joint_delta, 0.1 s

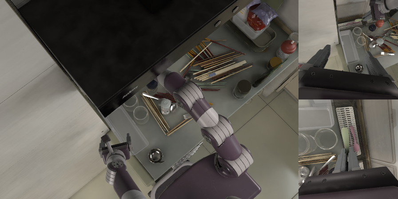R joints -2 51 10 66 29 37 69, 643 -108 159, 30 30 -91, 95 -3 31, 9. L joints 0 -13 12 131 50 22 112, 413 123 356, 57 -29 -77, -45 -89 0, 94. Torso joints 734. Base. Camera 131 113 1579, 26 -16 -95, -63 -77 -4

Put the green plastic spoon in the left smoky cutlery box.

R468600464397477512538491 L500500500499500501500500 B500500500
